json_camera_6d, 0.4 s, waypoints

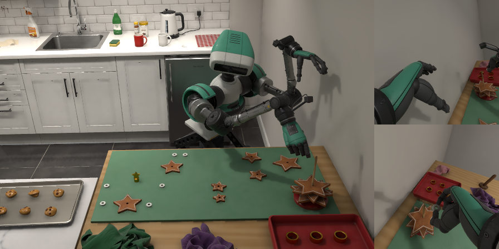R 450 113 1546, 45 78 45, 0 50 -87, 7, tips 17 32 106, 18 63 107, 6 44 65, -10 42 58, -22 41 52. L 537 -215 1797, 11 98 -18, -62 21 75, 96, tips 15 12 123, 21 -106 124, 4 -106 125, -12 -107 122, -28 -104 102. Base. Camera 1093, -3 -87 -49
{"right": {"position": [0.450, 0.113, 1.546], "rotation": [0.895, -0.387, -0.224, -0.002, 0.499, -0.867], "gripper": 0.007, "thumb": [0.017, 0.032, 0.106], "index": [0.018, 0.063, 0.107], "middle": [0.006, 0.044, 0.065], "ring": [-0.010, 0.042, 0.058], "little": [-0.022, 0.041, 0.052]}, "left": {"position": [0.537, -0.215, 1.797], "rotation": [-0.774, -0.028, -0.633, -0.624, 0.212, 0.753], "gripper": 0.096, "thumb": [0.015, 0.012, 0.123], "index": [0.021, -0.106, 0.124], "middle": [0.004, -0.106, 0.125], "ring": [-0.012, -0.107, 0.122], "little": [-0.028, -0.104, 0.102]}, "base": [0.000, 0.000, 0.000]}

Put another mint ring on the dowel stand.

{"right": {"position": [0.468, 0.117, 1.535], "rotation": [0.892, -0.392, -0.226, -0.010, 0.482, -0.876], "gripper": 0.000, "thumb": [0.018, 0.035, 0.105], "index": [0.019, 0.059, 0.106], "middle": [0.006, 0.045, 0.065], "ring": [-0.011, 0.042, 0.058], "little": [-0.021, 0.041, 0.053]}, "left": {"position": [0.537, -0.215, 1.797], "rotation": [-0.774, -0.028, -0.633, -0.623, 0.211, 0.753], "gripper": 0.096, "thumb": [0.015, 0.012, 0.123], "index": [0.021, -0.106, 0.124], "middle": [0.004, -0.106, 0.125], "ring": [-0.013, -0.107, 0.122], "little": [-0.028, -0.104, 0.102]}, "base": [0.000, 0.000, 0.000]}
